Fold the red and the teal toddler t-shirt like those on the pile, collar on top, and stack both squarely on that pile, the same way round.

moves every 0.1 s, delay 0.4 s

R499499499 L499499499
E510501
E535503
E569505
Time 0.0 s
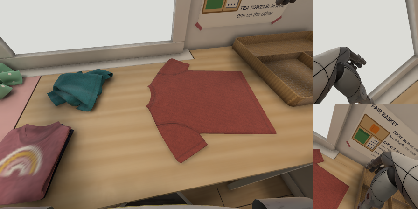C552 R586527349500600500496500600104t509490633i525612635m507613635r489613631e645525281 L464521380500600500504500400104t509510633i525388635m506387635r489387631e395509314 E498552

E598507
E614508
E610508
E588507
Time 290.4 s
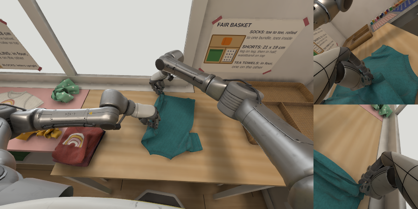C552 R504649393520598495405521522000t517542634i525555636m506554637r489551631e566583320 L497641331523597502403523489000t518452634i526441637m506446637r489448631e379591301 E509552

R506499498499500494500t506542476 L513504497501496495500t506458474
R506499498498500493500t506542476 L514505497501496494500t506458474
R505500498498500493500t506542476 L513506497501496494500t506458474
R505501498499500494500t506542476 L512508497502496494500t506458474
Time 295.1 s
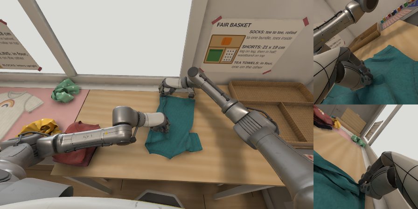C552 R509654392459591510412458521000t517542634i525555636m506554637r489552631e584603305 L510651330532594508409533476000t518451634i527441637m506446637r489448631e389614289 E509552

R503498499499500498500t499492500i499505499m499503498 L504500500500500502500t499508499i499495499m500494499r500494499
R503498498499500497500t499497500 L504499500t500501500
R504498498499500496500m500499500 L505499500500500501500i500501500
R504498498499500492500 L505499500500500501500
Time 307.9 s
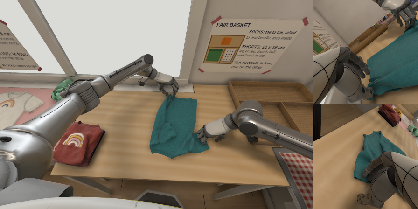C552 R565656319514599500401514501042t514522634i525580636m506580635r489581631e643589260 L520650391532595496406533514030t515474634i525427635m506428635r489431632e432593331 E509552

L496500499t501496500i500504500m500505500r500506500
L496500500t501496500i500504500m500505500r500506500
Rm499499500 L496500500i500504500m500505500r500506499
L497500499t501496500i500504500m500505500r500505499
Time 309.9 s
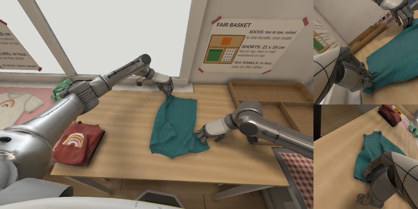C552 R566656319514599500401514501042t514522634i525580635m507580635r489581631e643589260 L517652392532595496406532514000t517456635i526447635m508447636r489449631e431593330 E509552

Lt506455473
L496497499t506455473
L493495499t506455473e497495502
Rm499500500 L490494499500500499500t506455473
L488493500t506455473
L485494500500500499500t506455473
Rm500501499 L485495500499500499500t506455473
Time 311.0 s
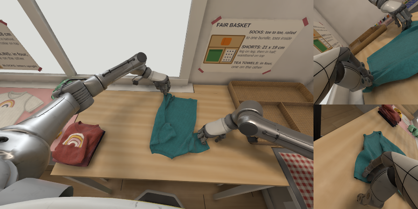C552 R565656319514599500401514501042t514522634i525580635m506579636r489581631e643589260 L512649393533594496407533514000t517455635i527447635m507448636r489449631e426592330 E509552

L483499498500501498500t506455473
L484499498t506455473
L485501498499500498500t506455473
L487501498t506455473
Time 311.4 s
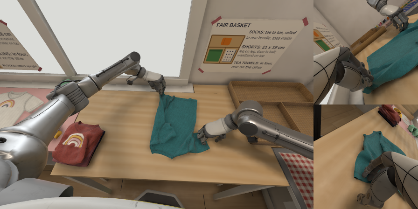C552 R566656319514599500401514501042t514522634i525580635m506580635r489581631e643589259 L505649393536593495408536513000t517455635i526447635m507448636r489449631e421593328 E509552

Rm501500500 L490501499t506455473
L493500499t506455473
Lt507455473
Lt507455473
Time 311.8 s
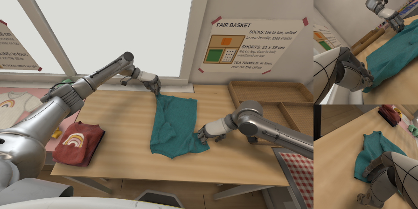C552 R566656319514599500401514501042t514522634i525580635m506580635r489581631e643589260 L498649392538592495409538514000t517455635i526447635m507448636r489449631e417594326 E509552

Lt507455473
Lt507455473
Lt507455473
Rm499500500 Lt506455473
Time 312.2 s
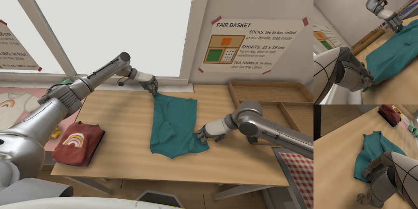C552 R566656319514599500401514501042t514522634i525580635m507580635r489581631e643589260 L495649392538592494409539513000t517455635i527447635m507448636r489449631e415594326 E509552

Lt506455473
L500499498t506455473
Lt506455473
L500499499t506455473
Lt506455473e503497503
Lt506455473
Lt506455473
Rm501500500 Lt506455473
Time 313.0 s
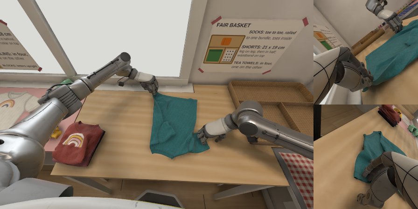C552 R566656319514599500401514501042t514522634i525580635m506580635r489581631e643589260 L496649392538592494409539513000t517455635i526447635m507448636r489449631e415594326 E509552

L501498499501500501500t506455473
L504496499501500503500t507455473
L507494499501500507500t506455473
L510493499502500510500t506455473
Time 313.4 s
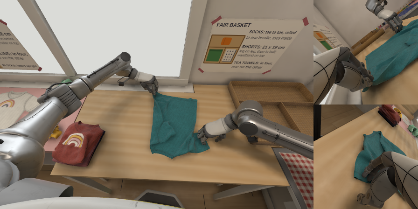C552 R566656319514599500401514501042t514522634i525580635m506580635r489581631e643589260 L496649392538592494409539513000t517455635i526447635m507448636r489449631e415593326 E509552

L514493499502500512500t506455473
L516494499502500512500t506455473
Rm499500500 L517496498502500512500t506457474
L517496498502500512500t504466478m499505497
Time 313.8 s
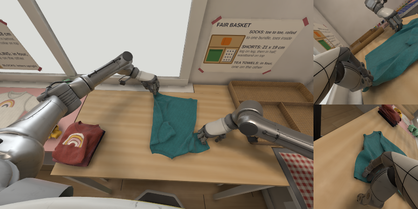C552 R566656319514599500401514501042t514522634i525580635m507580635r489581631e643589260 L497648392533594495407534514000t517455635i526447635m507448636r489449631e415591327 E509552

L517497498502500513500t504467479m500502499
L517499498503500513500t504467479m500502499e523485511
L517502499503500512500t498509503i497502499m501487506r500496500
L517504498502500512500i497502499
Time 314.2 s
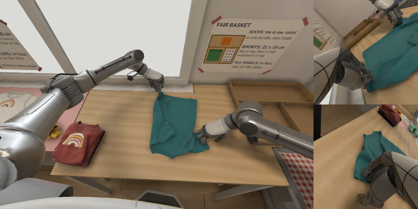C552 R565656319514599500401514501042t514522634i525580635m507580635r489581631e643589260 L503647392516599498402516514000t519445632i527445636m505459630r489449631e420586331 E509552

L515506498502500512500m501488505
L513507498502500511500t500499500i498507498m501495502
Rm501500501 L512508497502500509500t501496498i498509497m500497501
L510509497502500508500t500500499i498506498m500496502
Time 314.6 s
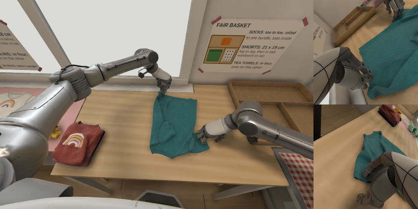C552 R565657319514599500401514501042t514522634i525580635m506580635r489581631e643589260 L510647392497600501401496515000t519446632i528443637m505457631r489448631e428581336 E509552

Ri500501500 L507508498502500506500t499505500i498504498m500495502
L504506499501500504500t499503500
Rm500501500 L502503499501500503500
Li499504499
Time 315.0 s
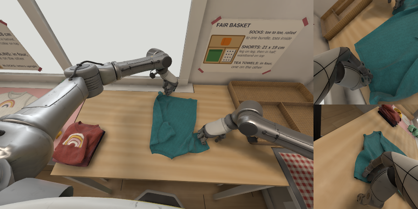C552 R565657319514599500401514501042t514522634i525580635m506580635r489581631e643589260 L516651392480598502403480514000t519448633i527442637m506451633r489445631e440579338 E509552

L499499498
Li499504499
Lt500503500
Li499503499
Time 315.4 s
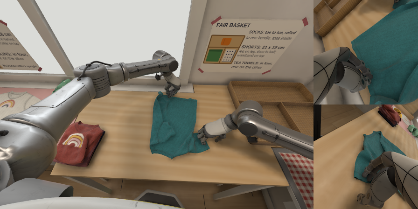C552 R565657319514599500401514501042t514522634i525580635m507579636r489581631e643589259 L518654392473596504405472514000t519450632i526442636m506451633r489445631e446579338 E509552

Rm499501500 L499499499500500499500t499504500i500502499m500494502r500499501
L499497499500500498500t498512502i501494501m500487504r500492501
L498495499500501497500t496523502i501483501m500478504r500487500
L497493498499501496500t495527501i500478500m500478502r500483500
L497492498499501496500t497519500i499483499m500484499r500489499
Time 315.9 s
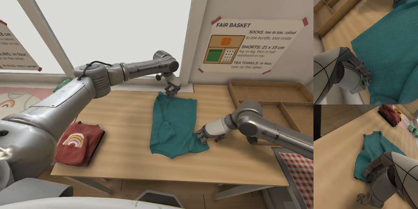C552 R565657319514599500401514501042t514522634i525580635m507580635r489581631e643589259 L518654392473596504405472514000t519450631i526442636m506451633r489445631e446579338 E509552

L497491498499501495500t499509500i498492499m500490499r500489500
Rm501500500 L497490497499501494500
L496491497499502494500t500500501m500498500
L495492497499503493500t500499500i500501499
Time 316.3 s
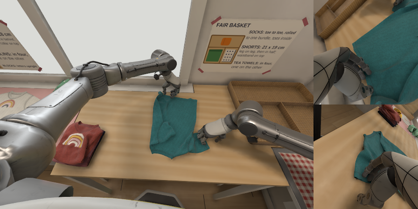C552 R565657319514599500401514501042t514522634i525580635m506580635r489581631e643589259 L517652391477597504404477515032t515474633i527424637m506428636r489429631e443579338 E509552

L491492497498503493500
L487492498498503493500t500499500
Ri501500501 L483493499498503493500
L482495499498504493500t500499501i499501500m501501500
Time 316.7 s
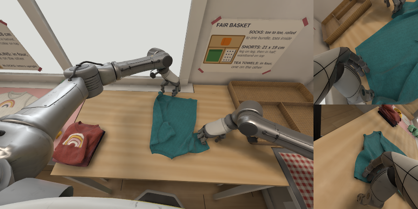C552 R565657319514599500401514501042t514522634i525580635m507580635r489581631e643589259 L517648391486599503403485518043t514480634i525420636m506421635r489421631e438579338 E509552

L482498499498504494500
Ri500501500 L483501500498503495500
L485504501499502496500e494502498
L488505501499502497500
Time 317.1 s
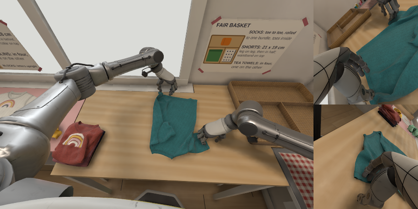C552 R565657319514599500401514501042t514522634i525579636m507580635r489581631e643589259 L512645390497600501403496523042t514478634i526421635m506421635r489421631e431580336 E509552

L492507500
L497509499
Rm499500500 L499511499
L499511499
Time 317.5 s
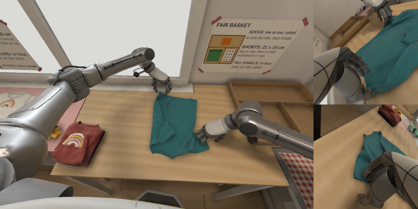C552 R565656319514599500401514501042t514522634i525579636m507580635r489581631e643589260 L506646390504600500404504527040t514478634i525422635m507422635r489421631e426582335 E509552

L499509499
Ri500501500 L499506499
hold
Ri500502500 L500500498500500499500
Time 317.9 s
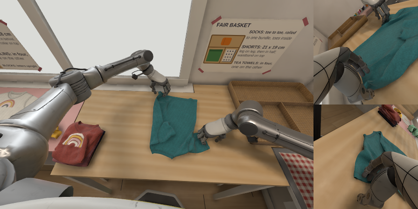C552 R565656319514599500401514501042t514522634i525579636m506580635r489581631e643589260 L504651391505600499404505528040t514478634i525422635m507422635r489421631e426583334 E509552

Rm501500500
L499499499
Lt500497500i500502500m500502500r500502500
Lt501495500i500505500m500505500r500505500
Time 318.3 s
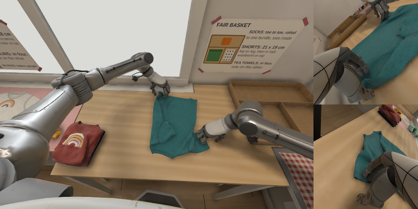C552 R565656319514599500401514501042t514522634i525579635m506580635r489581631e643589259 L504653391505600499404505528040t514478634i525422635m507422635r489421631e427585334 E509552

L500499499t501495500
Lt501495500i500505500m500505500r500505500
Lt501495500i500505500m500505500r500505500
Rm500500501 Lt501496500i500505500m500505500r500505500
Lt501496500i500505500m500505500r500505500
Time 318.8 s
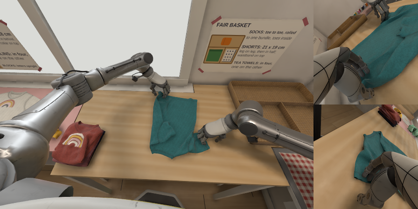C552 R565656319514599500401514501042t514522634i525580635m507580635r489581631e643589260 L504653391505600499404506528036t514475634i525424635m507424635r489423631e427585334 E509552

Lt501496500i500505500m500505500r500505500
Rm499500500 Lt501496500i500505500m500505500r500505500
Lt501495500i500505500m500505500r500505500
Lt501495500i500505500m500505500r500505500
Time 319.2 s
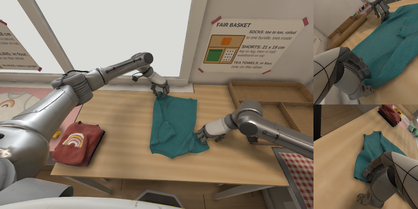C552 R565656319514599500401514501042t514522634i525580635m507580635r489581631e643589260 L504653391505600499404506528023t515469634i525430635m507430635r489430631e427585334 E509552

Lt501496500i500505500m500505500r500505500
Lt501496500i500505500m500505500r500505500
Ri500501501 Lt501496500i500505500m500505500r500505500
Rm501501500 Lt501496500i500506500m500505500r500505500
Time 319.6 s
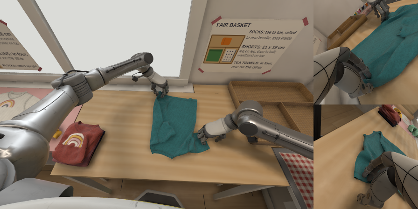C552 R565656319514599500401514501042t514522634i525580635m506579635r489581631e643589260 L504653391505600499404506528012t516465634i525436635m507436635r489436631e427585334 E509552

Lt501495500i500506499m500506500r500505500
Lt501495500i500506499m500505500r500505500
hold
Lt502484495i497510497m499506497
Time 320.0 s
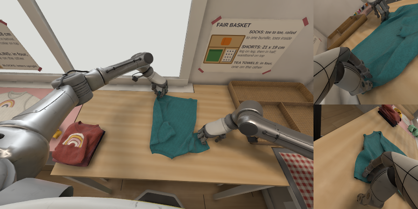C552 R565656319514599500401514501042t514522634i525580635m506579635r489581631e643589260 L504653391505600499404506528001t517459634i525442636m507443636r489442632e427585334 E509552

Lt504466485i495518492m498512494
Ri501502500 Lt507453473i492526486m498516490
Lt507453473i492528485
Lt507453473
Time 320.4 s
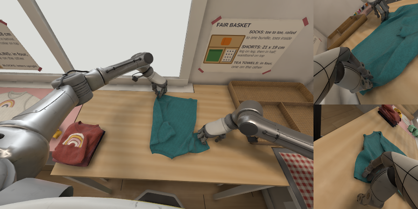C552 R565656319514599500401514501042t514522634i525579636m507580635r489581631e643589260 L504653391505600499404506528000t517460636i526446636m507446637r489448632e427585334 E509552

Ri500502500m499500500 Lt507454473
L500499498t507454473
Lt507454473
L500499499t507454473
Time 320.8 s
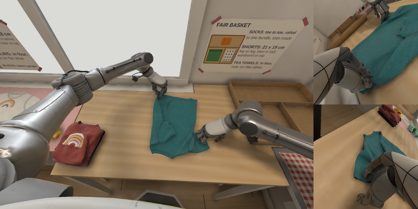C552 R565656319514599500401514501042t514522634i525580636m507580635r489581631e643589260 L504653391505600499404506528000t517457635i526445636m506448636r489449632e427585334 E509552

L500499499t507454473
Lt507454473
L500499498t507454473
Rm501500500 Lt507454473
L500499499t507454473
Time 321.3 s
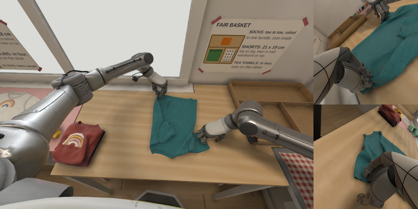C552 R565656319514599500401514501042t514522634i525580635m506580635r489581631e643589260 L505653390505600499404506528000t517457635i526445636m506448636r489449632e427585334 E509552

L500499499t507454473
Lt507454473
L500499498t507454473
Lt507454473
L500499499t507454473
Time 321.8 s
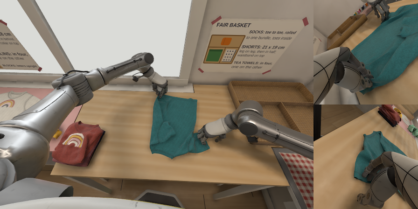C552 R566656319514599500401514501042t514522634i525580635m507580635r489581631e643589260 L505653390505600499404506528000t517457635i526445636m506448636r489449632e428585334 E509552

Lt507454473
Ri500501500 Lt507454473
Lt507454473
Rm499500500 Lt507454473
Lt507454473
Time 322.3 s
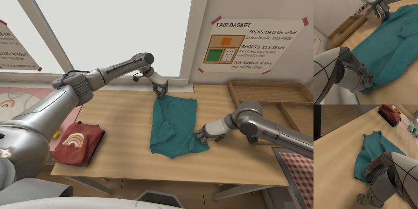C552 R565656319514599500401514501042t514522634i525580635m507580635r489581631e643589260 L505653390505600499404506528000t517457635i526445636m506448636r489449632e428585334 E509552

Lt507454473
L500498499t507454473
L502497499500500501500t507454473
Rm500500501 L504496499501499502500t507454473
L506495499501498502500t507454473
L508495498501498502500t507454473
Rm501500500 L509496498501498503500t507454473
L509498499501498503500t507454473
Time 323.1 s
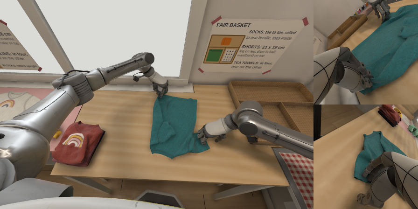C552 R566656319514599500401514501042t514522634i525580635m506580635r489581631e643589260 L506653390505600498404505528000t517457635i526445636m506448636r489449632e428585334 E509552

L510500499501497503500t507454473
L510502499501496503500t507454473
L509503498501496502500t507454473
Ri501501501 L508504499501497502500t507454473
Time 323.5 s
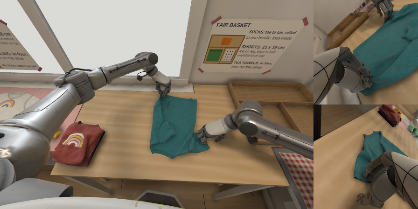C552 R565656319514599500401514501042t514522634i525580635m506579636r489581631e643589260 L509651390501600500403501525000t517457635i526445636m506448636r489449632e430584335 E509552

Rm500501500 L505504499t507454473
L503502499500499501500t507454473
L501501498t507454473
Lt507454473
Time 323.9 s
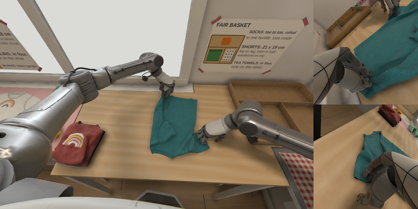C552 R565656319514599500401514501042t514522634i525580635m507579635r489581631e643589260 L514652390497600501402497520000t517457635i526445636m506448636r489449632e433584335 E509552

Ri500502500m499500500 Lt507454473
Lt507454473
Lt507454473
Lt507454473
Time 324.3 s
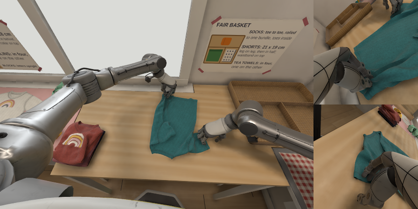C552 R565656319514599500401514501042t514522634i525579636m507580635r489581631e643589259 L516654390495600501402495518000t517457635i526445636m506448636r489449632e435584335 E509552

Lt506455474i491527486m499514492
Lt504468484i494516492m500505495r500493501
Ri500501500 L499499499500499499500t499496496i498495499m501487500r500484501
L500499499t497517499i499479501m500478500r500477500
Rm501500500 L501499499500500499500t496522500i496476501m499481500r500484499
R499500499 L502498499500501498500t496522501i499481499m499485500r500490499
L502498498500500498500t499508500i498493499m500494500r500495500e503498501
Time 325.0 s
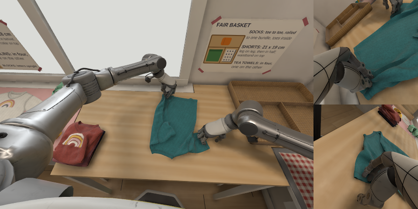C552 R565656319514599500401514501042t514522634i525580636m506580635r489581631e643589260 L516654390495600501402495518000t517456635i530446635m507446636r489445632e435584335 E509552

R499499499 L502498498500500498500t500501500i499499499
R499498499 L503498498500500498500i499501500r500498500
L504498498
R500497499 L505498498500500498500
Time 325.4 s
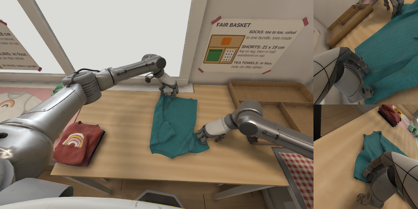C552 R565656319514599500401514501042t514522634i525580635m507580635r489581631e643589260 L517654390497600500402497518038t514477634i526422635m506423635r489425631e435585335 E509552

R500496499500500501500 L507497497500500497500
R499494499500500502500i500499500 L508497496499500496500
R498493499500500502500 L511496497499500496500
R498493499500500502500 L514495497499500496500
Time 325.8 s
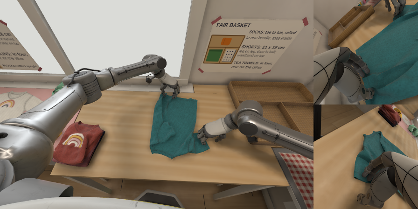C552 R565656319514599500401514501042t514522634i525580635m507580635r489581631e643589260 L519653390499600500402499518038t514476634i525422635m506422636r489422631e436584335 E509552

R498493500500499502500 L518494495
R497492500500499503500 L520494494500499499500
R494492500500500504500 L523494494
R491493500500499504500 L526494493501499501500
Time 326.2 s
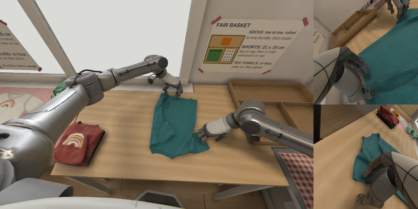C552 R565654319511599500401511501042t514522634i525580635m507580635r489581631e644587259 L523652389505600499402505518038t514476634i525422635m506422636r489422631e437586335 E509552

R490495499500499504500 L527494492
R490497500500499505500 L528495493
R489499500500499505500 L529499492500500501500e531494500
R489500500500499504500 L530502491501499502500
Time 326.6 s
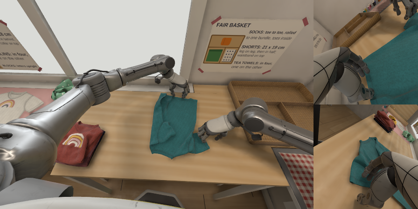C552 R563651319506600500400506500042t514522634i525579635m507580635r489581631e644586259 L533650387506600499402506517038t514476634i525422635m506422636r489422631e443586335 E509552

R490502499500499504500 L527504492501500502500
R491503499500499504500 L521505494501500502500
R494505500 L512506496
R496507500 L504508497
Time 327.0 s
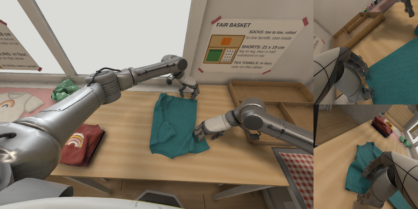C552 R559650319499600500400499498042t514522634i525579635m507580635r489581631e643588260 L546650384504600499401504516038t514476634i525422635m506422636r489422631e454584335 E509552

R496507499 L500507498
R498506499 L499505499
R499503499 L499502498
hold
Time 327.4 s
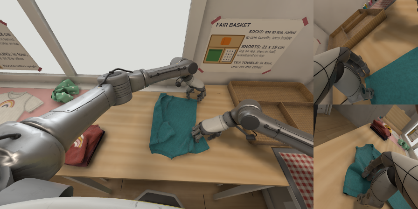C552 R556652320495600500400495497042t514522634i525579635m507580635r489581631e641590260 L554653383501600500401501516038t514476634i525422635m506422636r489422631e464583334 E509552

R499499499
hold
hold
hold
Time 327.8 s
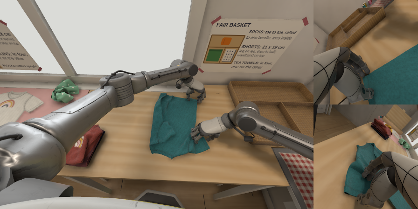C552 R555655319495600500400495497042t514522634i525579635m507580635r489581631e641592260 L555655382502600500401502516038t514476634i525422635m506422636r489422631e466584333 E509552

hold
L498498498
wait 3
R499500499 L499500499
R499502499 L498501499
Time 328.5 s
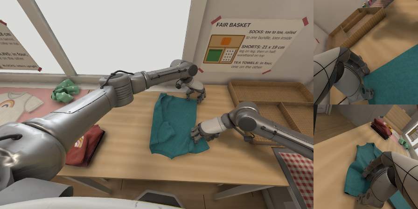C552 R555655319495600500400495497042t514522634i525579635m507580635r489581631e641592260 L555655382502600500401502516038t514476634i525422635m506422636r489422631e465584333 E509552

R499503499 L498502498
R499504499 L497503499
R499505499 L497503499
R499504499 L498503499
R499503499 L498502498
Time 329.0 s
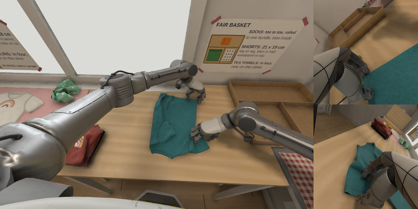C552 R555655319495600500400495497042t514522634i525579635m507580635r489581631e641592260 L555655382502600500401502516038t514476634i525422635m506422636r489422631e466585333 E509552

R499502499 L498501498
R498502499
hold
hold
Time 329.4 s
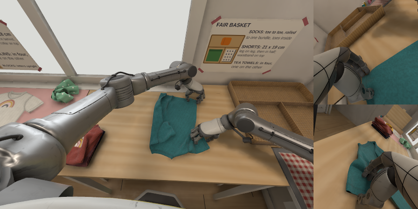C552 R555657320495600500400495497042t514522634i525579635m507580635r489581631e640593260 L554657383502600500401502516038t514476634i525422635m506422636r489422631e466586332 E509552

Ri500498500m500498500r500498500 L497500499t500499500i500501500m500502500r500502500
R498502499500500501500t501504500i500495500m500495500r500495500 Lt501496500i500504500m500506500r500505500
Ri500495500 L496500499r500505500
R497502499i500495500m500495500r500495500 Lt501497500i500504500m500506499r500505500
